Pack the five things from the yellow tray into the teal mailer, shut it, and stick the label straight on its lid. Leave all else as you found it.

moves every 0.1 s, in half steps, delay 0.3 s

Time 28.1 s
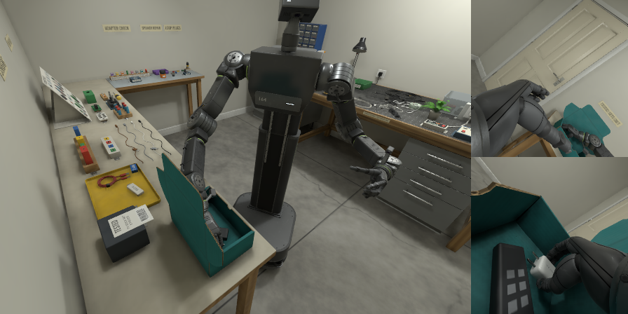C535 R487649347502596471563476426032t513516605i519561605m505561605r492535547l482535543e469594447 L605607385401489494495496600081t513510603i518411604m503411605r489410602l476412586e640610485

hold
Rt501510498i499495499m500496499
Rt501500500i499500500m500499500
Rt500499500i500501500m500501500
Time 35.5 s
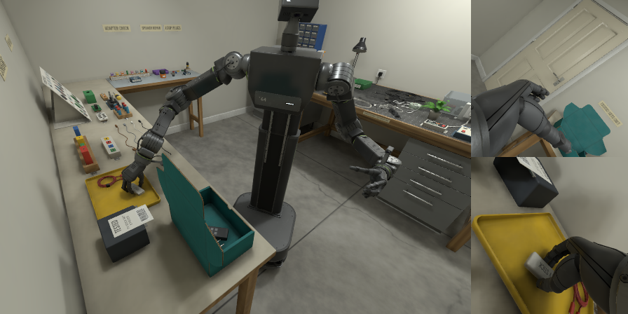C535 R404650411483598506442495419027t512517605i520556606m505557605r492534555l482533550e436589500 L605607385401489494495496600081t513510603i518411604m503411605r489410602l476412586e641610485

R510436501499498502500m499492497r500500498l501500498
R523410499499494504500r500500498l500500498
R550404494495486509500r500500498l500500498
R581416489494478513500
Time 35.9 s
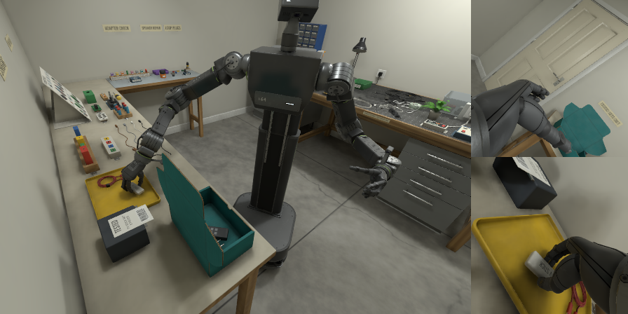C535 R405648411483598506442495418025t512519605i520556606m506557605r492534553l483533547e435588500 L605607385401489494495496600081t513510603i518411604m503411605r489410602l476412586e641610485

R607436486491472516500i499491498m500493498r500500498l500500498
R622452484489468516500e498496512
R629462488487464515500e501500511
R631468493487462509500r500501498l500501499e502502509
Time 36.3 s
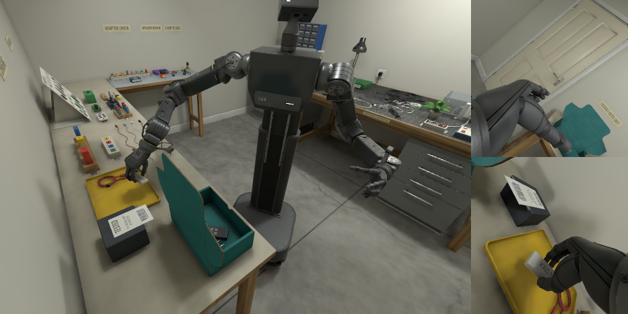C535 R413633409477597501450490414025t512518605i520556605m505556605r492534550l482533545e433583503 L605607386401489494495497600081t513510603i518411604m503411605r489410602l476412586e640610485

R631472487489460503500e505510497
R627476473495460496500
R620482455502462494500
R616486439509462492500r499501499l500501500
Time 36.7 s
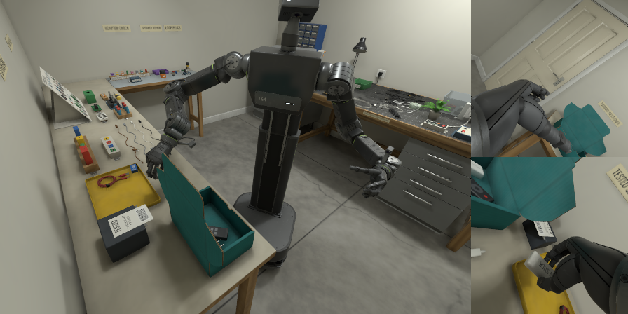C535 R434627406470595490469480407025t512518605i520556606m505557605r492534548l482533544e433583505 L605607385401489494495496600081t513510603i518411604m503411605r489410602l476412586e640610485

R612490427512464493500
R608492419514464494500
R603496420516466494500
R599502421516468494500
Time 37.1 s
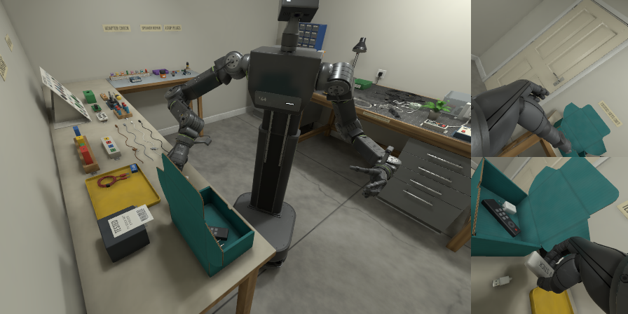C535 R454624398476596485490482402025t512518605i520556606m505557605r492535547l482534543e435587498 L605607386401489494495497600081t513510603i518411604m503411605r489410602l476412586e641610485

R583510433514474496500
R561518451509480497500
R538518472
R519512487
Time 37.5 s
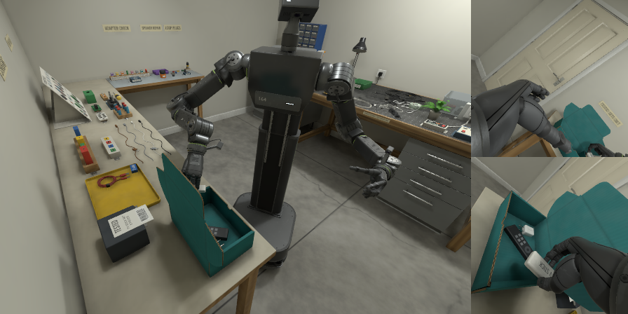C535 R471624384481598490508492401025t512519605i520556606m505557605r491535547l482535543e441592480 L605607385401489494495496600081t513510603i518411604m503411605r489410602l476412586e640610485

hold
hold
hold
R499520502
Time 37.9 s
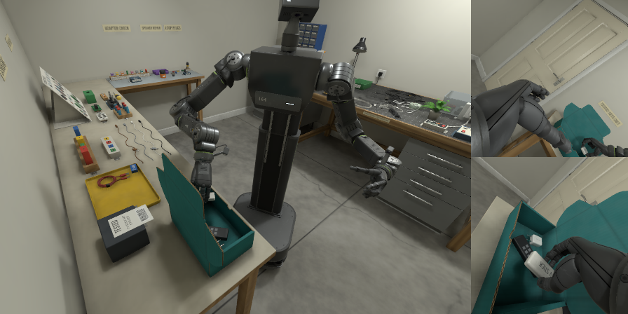C535 R477627379483598492515495401025t512519605i520556606m505557605r491535547l482535543e446594472 L605607385401489494495496600081t513510603i518411604m503411605r489410602l476412586e640610485

R499544502
R499572502e510518509
R499588502
R499588504
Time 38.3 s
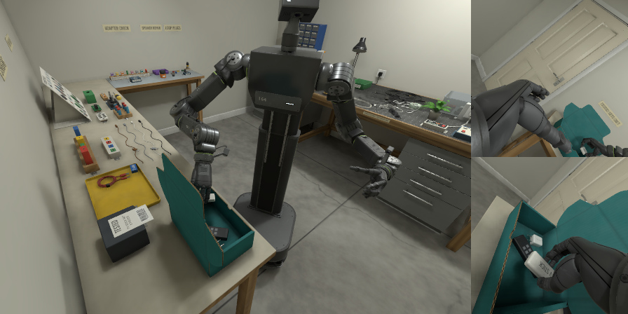C535 R477629379483598492515495401025t512519605i520556606m505557605r491535547l482535543e447594472 L605607385401489494495496600081t513510603i518411604m503411605r489410602l476412586e640610485

R499580504500498500500
R501564504
R501548502
R501528502
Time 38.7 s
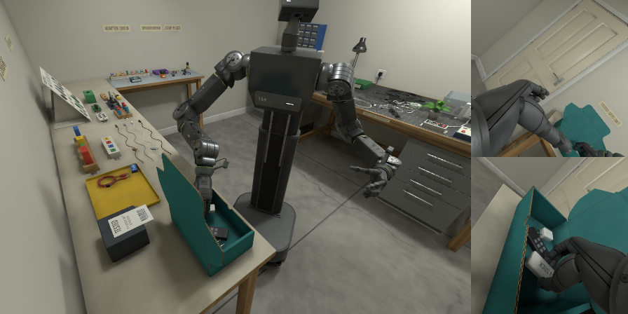C535 R477643379483598492515495401025t512519605i520556606m505557605r491535547l482535543e449598473 L605607385401489494495496600081t513510603i518411604m503411605r489410602l476412586e641610485

hold
hold
hold
hold
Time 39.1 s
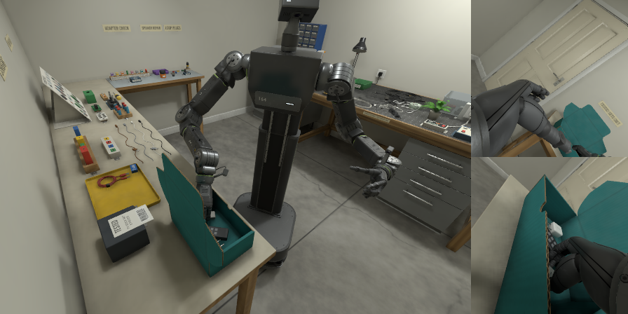C535 R478650379484598492516495401025t512519605i520556606m505557605r491535547l482535543e451601474 L605607385401489494495496600081t513510603i518411604m503411605r489410602l476412586e641610485

hold
Rt502512497i499493498m500495498r500501500
Rt501504499i500498499m500498499r500501500
Rt500499500i500501500m500501500r500499500
Ri500502500m500502500r500499500
Rt500499500i500502500m500502500
Rt500498500i500502500m500502500
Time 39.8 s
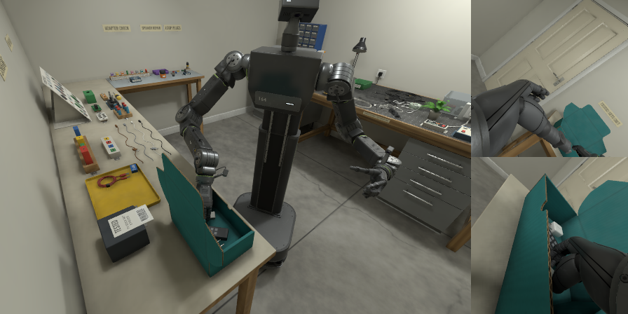C535 R478650379483598492515495401026t513518605i520556606m506557605r491536547l482535543e451601474 L605607385401489494495496600081t513510603i518411604m503411605r489410602l476412586e641610485

Rt500495500i500506500m500506500r500500501l500500501
Rt500495500i500508500m500507500r500500503l500499503
Rt500498500i500506500r500499503
Rr500499506l501498503
R499496502r500499504l501499503
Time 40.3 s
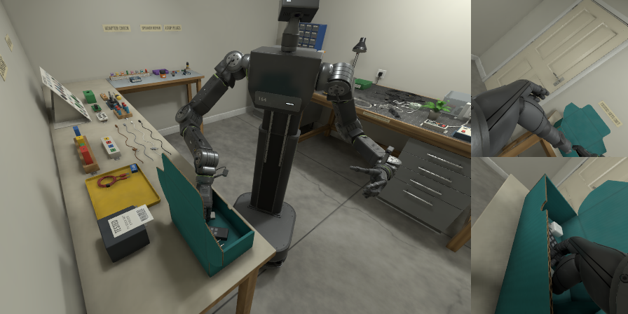C535 R477650379483598492515495401033t513515605i520560606m506561605r491535548l482535543e451601474 L605607385401489494495496600081t513510603i518411604m503411605r489410602l476412586e641610485

R499482502r500500504l501499502
R499464502r500500502
R499440502l500500501
R499420502l500500501
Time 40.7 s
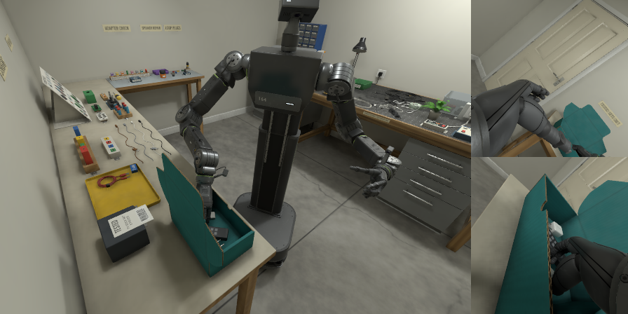C535 R477650379483598492515495401041t513512605i520566606m506566605r492534553l482533547e451601474 L605607385401489494495496600081t513510603i518411604m503411605r489410602l476412586e641610485

R496412505500498500500l500500501
R491414508502496501500l500500501
R488430511
R490448512502496501500
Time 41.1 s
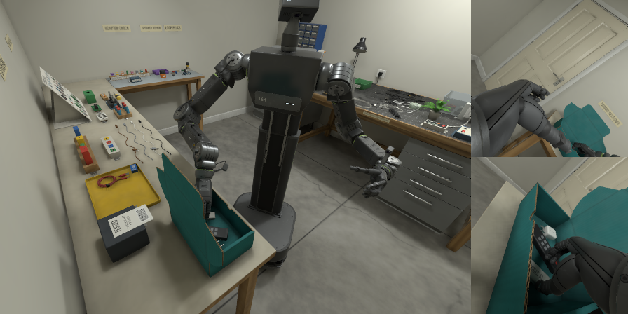C535 R477642379483598492515495401041t513513605i520566606m506566605r492534555l482532549e449599474 L605607385401489494495496600081t513510603i518411604m503411605r489410602l476412586e641610485

R493470508
R496486505
R499494502500498500500
R499498502
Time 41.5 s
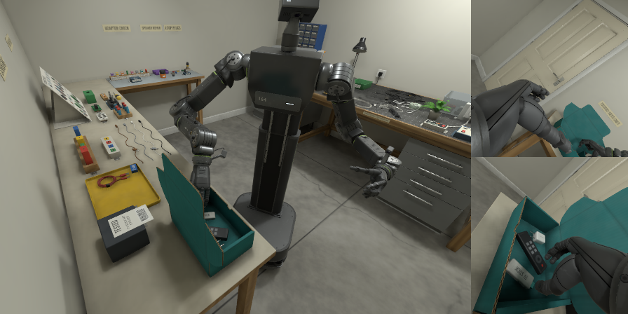C535 R476630380483598493517495402041t513513605i520566606m506566605r492534555l482532550e445594473 L605607385401489494495496600081t513510603i518411604m503411605r489410602l476412586e641610485

hold
hold
hold
hold
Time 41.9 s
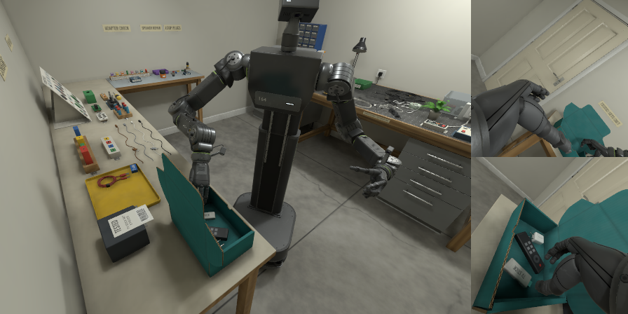C535 R475628381483598493519496402041t513513605i520566606m506566605r492534555l482532550e445593473 L605607385401489494495496600081t513510603i518411604m503411605r489410602l476412586e641610485

R498500501
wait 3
R488482511501496502500t500498500i500502500m500502500
R474468525503488503500t500492500i500508500m500508500
R449460545505478504500t500490500i500510500m500510500
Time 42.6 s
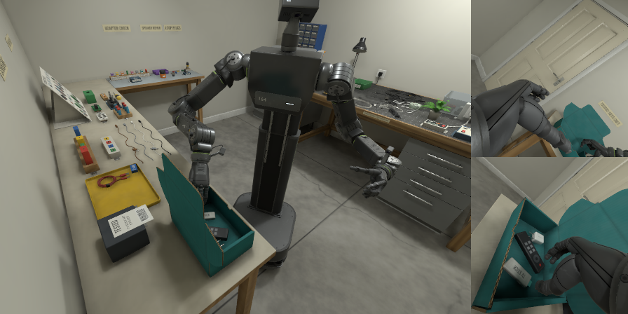C535 R475628381483598493519496402041t513513605i520566606m506566605r492534555l482532550e445593474 L605607385401489494495496600081t513510603i518411604m503411605r489410602l476412586e641610485

R427462564508470502500
R408472577507466498500
R399486587505466491500
R394498587502472488500
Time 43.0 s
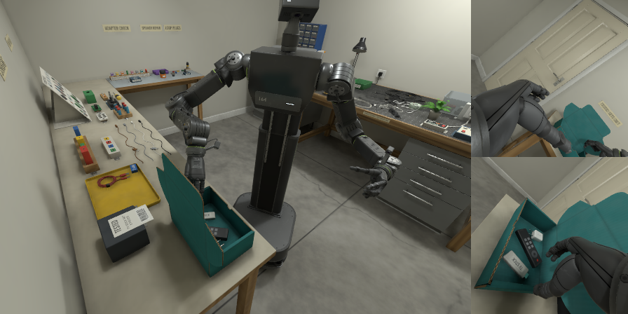C535 R470624385482598493526498404057t513505605i520574606m506574605r492534555l482532550e441590477 L605607385401489494495496600081t513510603i518411604m503411605r489410602l476412586e641610485

R393504587497478489500
R390508582497484491500
R389510579495490494500
R388512575497494497500
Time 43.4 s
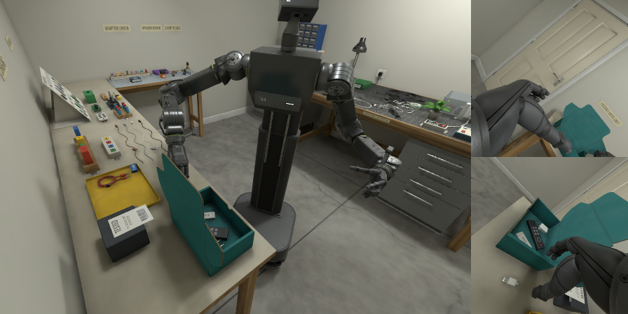C535 R454622399487599493544499410061t513502605i520576606m506576605r492534555l482532550e432580492 L605607386401489494495497600081t513510603i518411604m503411605r489410602l476412586e641610485

R386512574498496499500
R386512572498498501500
R386512572497498503500
R387516571
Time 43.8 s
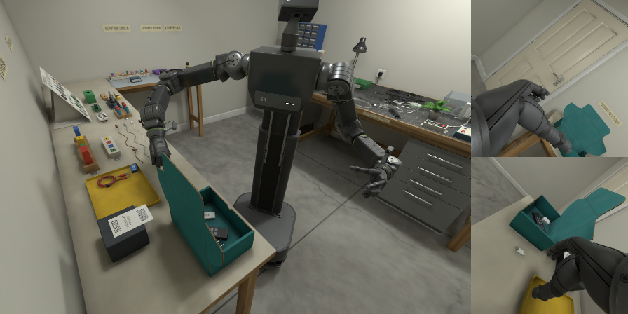C535 R435624412491599489549495413061t513502605i520576606m506576605r492534555l482532550e428571507 L605607386401489494495497600081t513510603i518411604m503411605r489410602l476412586e641610485

R388518569499498504500
R393522566498498506500e500482515
R400524562
R422528550498500506500
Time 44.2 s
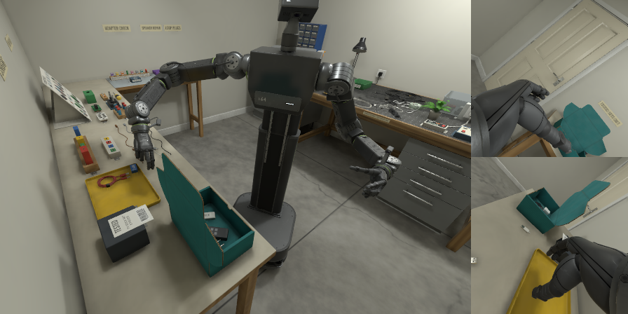C535 R416627424491599488550494414061t513502605i520576606m506576605r492534555l482532550e428565515 L605606386401489494495497600081t513510603i518411604m503411605r489410602l476412586e641610485

R446528534
R471520521
R489510509
hold
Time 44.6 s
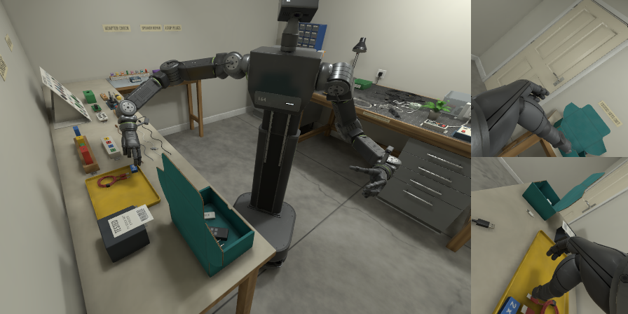C535 R401630433489598487551494414061t513502605i520576606m506576605r492534555l482532550e428563517 L605606386401489494495497600081t513510603i518411604m503411605r489410602l476412586e641610485

hold
hold
hold
hold
hold
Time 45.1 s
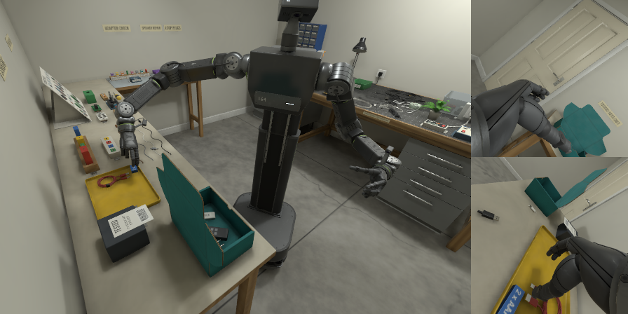C535 R398633435488598487551495414061t513502605i520576606m506576605r492534555l482532550e428565516 L605607386401489494495497600081t513510603i518411604m503411605r489410602l476412586e641610485

R504498499
hold
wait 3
R491514508
R483530516
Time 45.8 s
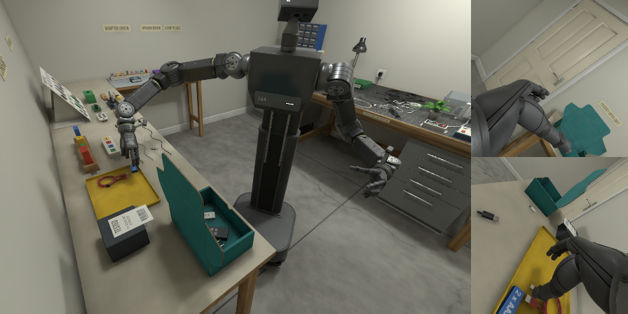C535 R398633435488598487551495414061t513502605i520576606m506576605r492534555l482532550e428565516 L605606386401489494495497600081t513510603i518411604m503411605r489410602l476412586e641610485

R477550520
R480558519
R486556512
R493548508
R499534504
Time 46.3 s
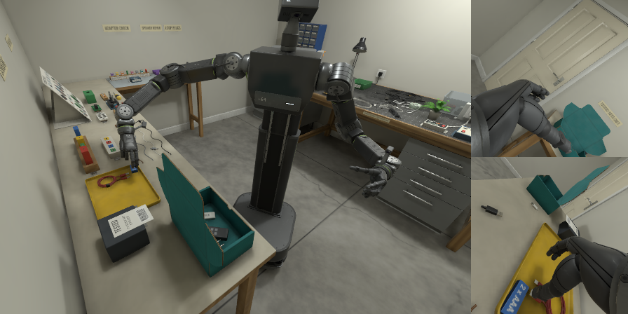C535 R396637437488598487551495414061t513502605i520576606m506576605r492534555l482532550e428568515 L605607386401489494495497600081t513510603i518411604m503411605r489410602l476412586e641610485

R501524502
R502514501
hold
R502504501500498500500
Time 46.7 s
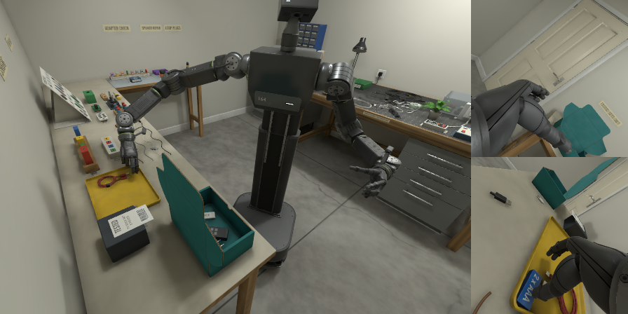C535 R394645438488598487551494414061t513502605i520576606m506576605r492534555l482532550e430574513 L605606386401489494495497600081t513510603i518411604m503411605r489410602l476412586e641610485

Rt501501500
R499504502
hold
hold
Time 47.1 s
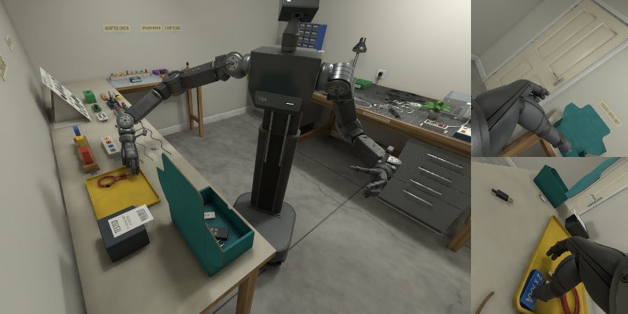C535 R394647438487598487551495414062t512502604i520576606m506576605r492534555l482532550e430574512 L605607386401489494495497600081t513510603i518411604m503411605r489410602l476412586e641610485

R504502493t501501500
R509502484t502501500
R511502476
R514500475
R513494477t501504501
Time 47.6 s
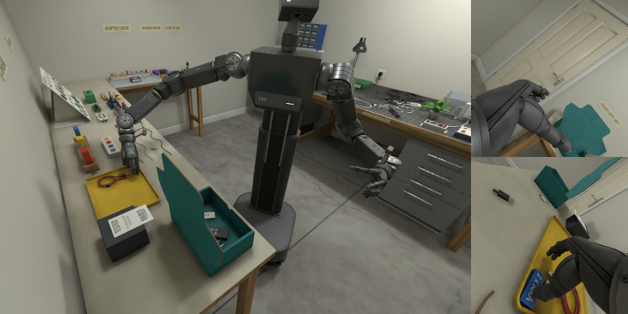C535 R394647438487598487551496414062t512502604i520576606m506576605r492534555l482532550e430575512 L605607386401489494495497600081t513510603i518411604m503411605r489410602l476412586e641610485

R511488484t501504501
R499482502t501504501
R490480520t500501500
R484482533t499499500
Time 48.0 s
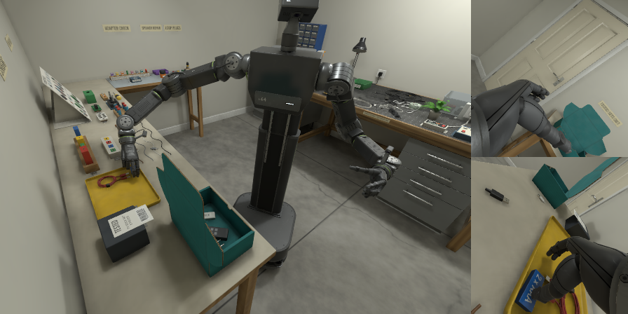C535 R395647435487598487551495414063t513501604i520576606m506576605r492534555l482532550e430575510 L605607386401489494495497600081t513510603i518411604m503411605r489410602l476412586e641610485

R481486536
R486490527
hold
hold
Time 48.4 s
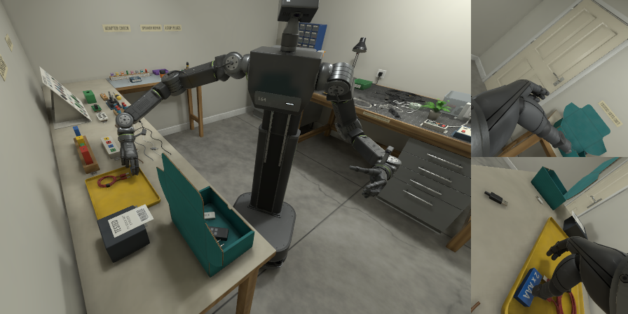C535 R394645436488598487551495414060t513504605i520576606m506576605r492534555l482532550e430574512 L605607386401489494495497600081t513510603i518411604m503411605r489410602l476412586e641610485

hold
hold
R499506504500504500500
R498514506500508500500
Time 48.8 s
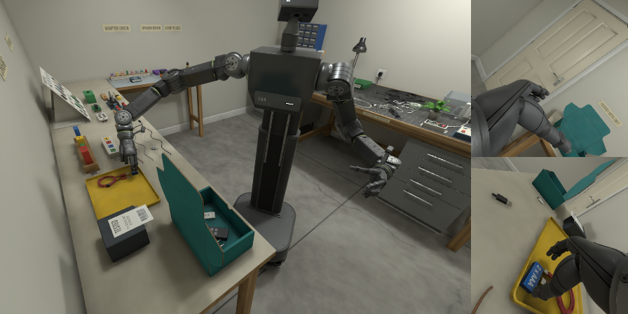C535 R393644439488598487551495414061t513503605i520576606m506576605r492534555l482532550e429572513 L605606386401489494495497600081t513510603i518411604m503411605r489410602l476412586e641610485

R498522506
R501524504
R501526502
R502524501
R502516501
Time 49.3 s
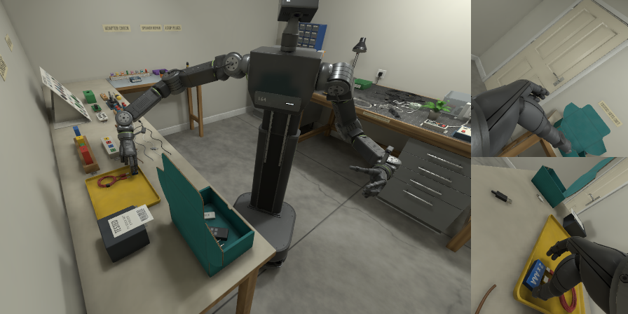C535 R392646440488598487549495413061t513503605i520576606m506576605r492534555l482532550e430573513 L605606386401489494495497600081t513510603i518411604m503411605r489410602l476412586e641610485

hold
hold
hold
hold
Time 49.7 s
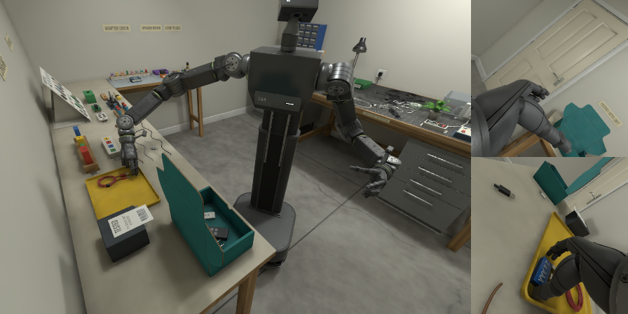C535 R392650440488598487548495413061t513503605i520576606m506576605r492534555l482532550e431576512 L605606386401489494495497600081t513510603i518411604m503411605r489410602l476412586e641610485

Rt500503500i500497500m500495500
hold
Rm500495500
Rt500503500i500497500m500495500
Rm500495500
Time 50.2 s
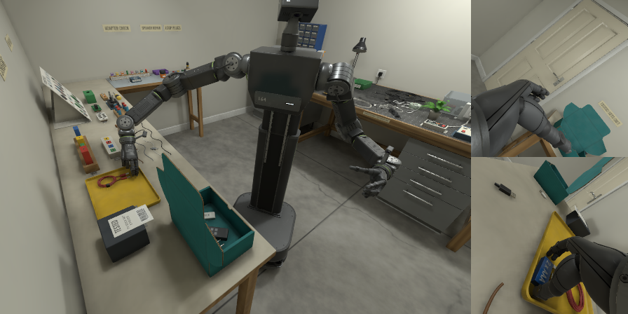C535 R392650440488598487548495413058t513504605i520575606m506574605r492534555l482532550e431576512 L605606386401489494495497600081t513510603i518411604m503411605r489410602l476412586e641610485

Rt500503500i500497500m500495500
Rt500503500i500497500m500495500
Rt500498500i500496500m499500500
Ri500496500m500501500
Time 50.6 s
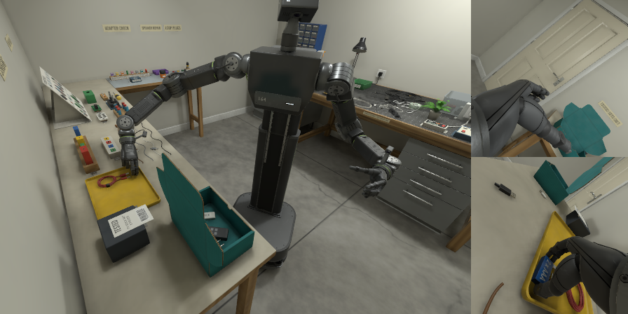C535 R392650440488598487548495413051t513507605i520572606m506569605r492534555l482532550e431576512 L605606386401489494495497600081t513510603i518411604m503411605r489410602l476412586e641610485

Ri500495500
Rt500499500i500494500
Rt500499500i500494500
Rt500504500i499498499m500498499
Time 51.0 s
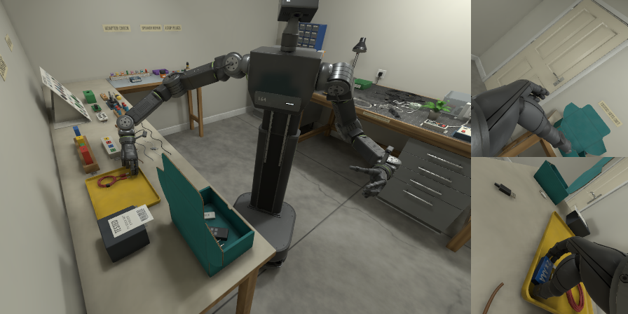C535 R392650440488598487548495413050t513505605i520567606m505568606r492534555l482532550e431576512 L605606386401489494495497600081t513510603i518411604m503411605r489410602l476412586e641610485

Rt501510500i499498499m500495499r500500499l500501499
Rt501515499i499496499m500494499r500500497l501500498
Rt501512499i499494499l501501498
R502486501t501512499i499492499m500494499l501501498
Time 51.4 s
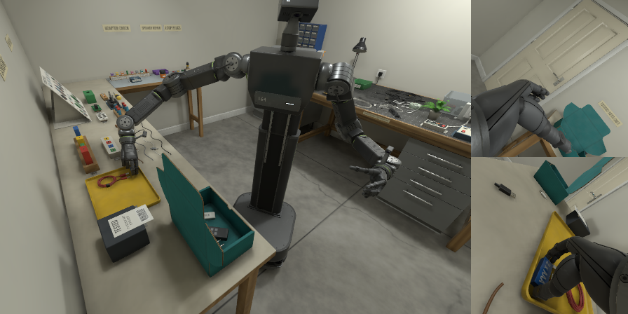C535 R392650440488598487548495413049t512504605i520564606m506567605r492534555l482532550e431576512 L605606386401489494495497600081t513510603i518411604m503411605r489410602l476412586e641610485

R502462501r500500498l501500498
R515434492499500502500t500512499r500500498l500500498
R536412477499498504500i500492499r500500498l500500498
R562412460497494503500
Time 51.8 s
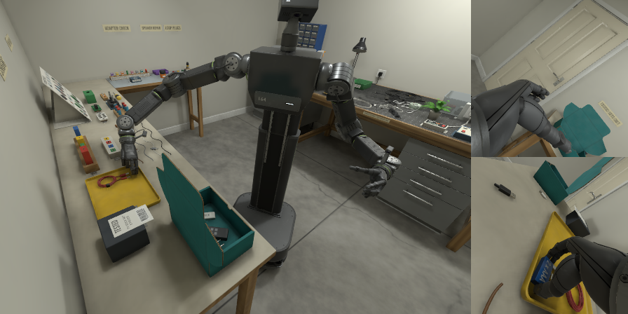C535 R392649440487598487548495413046t513507605i520565605m506565605r492534552l482534547e430576512 L605606386401489494495497600081t513510603i518411604m503411605r489410602l476412586e641610485

R588426445496490505500r500500498l500500498
R604446431496488505500
R614462426496488505500e497492491
R617470422494488505500i499493499m499495499r500501499l500501499e497506480
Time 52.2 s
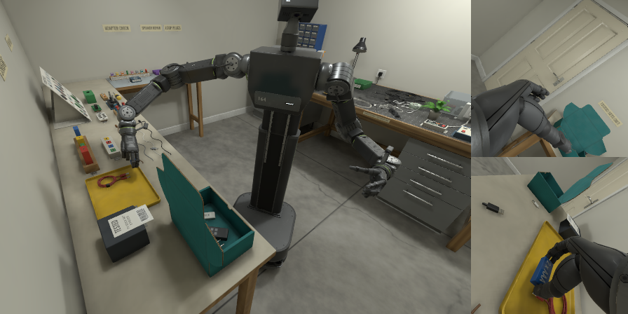C535 R398636436486598486550495413046t512506604i520564605m506565605r492534550l482534545e429567517 L605606386401489494495497600081t513510603i518411604m503411605r489410602l476412586e641610485

R618476420494488505500e498518470
R620478421494490505500
R620478421494490505500
R619478423r500501499l500501499
